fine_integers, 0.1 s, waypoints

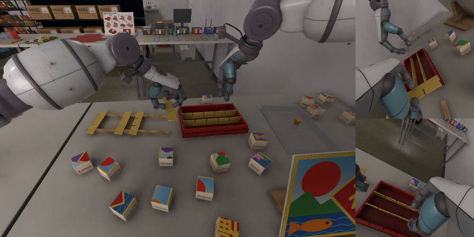R 672 -356 146, -25 15 -96, 91 -31 -28, 26, tips 21 35 153, 30 81 154, 6 81 154. L 730 -154 95, 6 -7 -100, 10 99 -6, 13, tips 24 -34 133, 26 -80 136, 9 -54 85. Base. Camera 268 -28 428, 73 -25 -63, -33 -94 0
67165,-35624,14629,-23391,-16569,1712,2561,2115,3515,15282,2980,8106,15430,630,8126,15446,72994,-15423,9514,1551,30730,-972,1256,2412,-3415,13345,2635,-7992,13601,885,-5430,8480,0,0,0

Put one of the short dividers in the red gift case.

68432,-34394,20719,-20607,-13526,4018,2648,2100,3518,15277,2977,8111,15428,632,8130,15443,70634,-18509,12970,-3822,29573,-2500,0,2374,-3683,13229,2714,-7496,13388,883,-5430,8469,16,-13,-6
